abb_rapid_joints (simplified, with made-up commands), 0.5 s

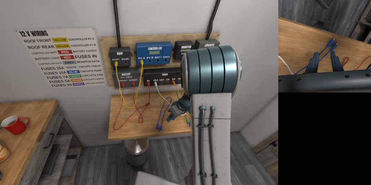R joints -31 28 -32 121 47 47 101, 473 99 957, -4 30 -95, -70 68 24, 29. Torso joints 559. Base. Head 15 43. Camera 4 171 1576, 71 18 -68, 25 -97 0
MoveAbsJ [-31.2,28.4,-32.1,121.0,47.0,46.8,100.8], v10, fine, tool0;
g_MoveTo 28.5;
Set_torso [559.3];
Set_base [0.0,0.0,0.0];
Set_head [14.5,43.0];

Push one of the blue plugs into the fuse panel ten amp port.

MoveAbsJ [-53.5,25.3,-36.3,137.6,68.6,13.5,129.8], v200, fine, tool0;
Set_torso [560.5];
Set_base [-0.1,0.0,0.0];
